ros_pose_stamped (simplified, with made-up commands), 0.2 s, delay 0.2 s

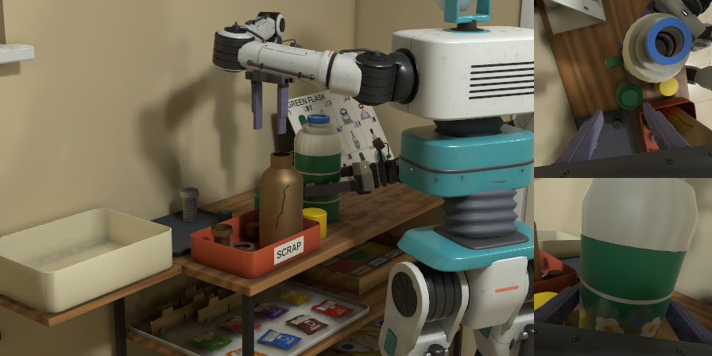R 470 174 93, 45 88 -18, 89 -45 0, 123. L 491 280 252, -1 0 -100, -92 -40 1, 72. Base. Camera -1477 1136 725, 88 -38 -27, -40 -92 0
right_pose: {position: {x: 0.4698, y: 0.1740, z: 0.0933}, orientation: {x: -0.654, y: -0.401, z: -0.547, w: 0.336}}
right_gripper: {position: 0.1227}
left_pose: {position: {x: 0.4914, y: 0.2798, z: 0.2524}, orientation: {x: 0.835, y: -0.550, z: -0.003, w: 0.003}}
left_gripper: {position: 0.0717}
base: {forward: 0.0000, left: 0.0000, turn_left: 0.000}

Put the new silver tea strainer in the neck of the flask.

right_pose: {position: {x: 0.4696, y: 0.1742, z: 0.0943}, orientation: {x: -0.654, y: -0.401, z: -0.546, w: 0.337}}
right_gripper: {position: 0.1126}
left_pose: {position: {x: 0.5205, y: 0.3787, z: 0.1935}, orientation: {x: 0.981, y: -0.193, z: -0.001, w: -0.002}}
